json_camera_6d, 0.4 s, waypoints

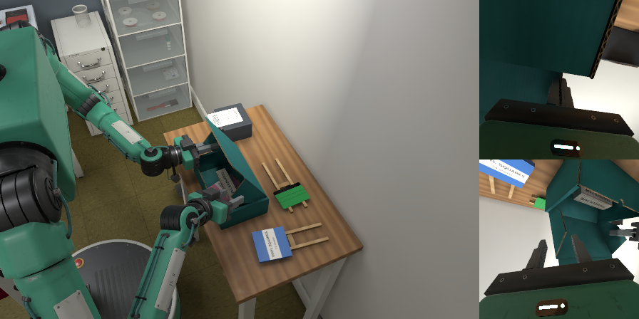R -23 103 1073, 56 -19 81, -82 -27 51, 48. L -82 -48 1266, 90 -27 36, -44 -68 59, 2. Base. Camera 1065, 1 -64 -76
{"right": {"position": [-0.023, 0.103, 1.073], "rotation": [-0.126, 0.944, 0.305, -0.818, -0.273, 0.506], "gripper": 0.048}, "left": {"position": [-0.082, -0.048, 1.266], "rotation": [-0.086, 0.683, 0.726, -0.437, -0.680, 0.588], "gripper": 0.002}, "base": [0.000, 0.000, 0.000]}

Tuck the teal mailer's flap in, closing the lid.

{"right": {"position": [0.038, 0.064, 1.037], "rotation": [0.028, 1.000, -0.006, -0.952, 0.029, 0.304], "gripper": 0.048}, "left": {"position": [-0.081, -0.048, 1.267], "rotation": [-0.089, 0.679, 0.728, -0.440, -0.683, 0.583], "gripper": 0.000}, "base": [0.000, 0.000, 0.000]}
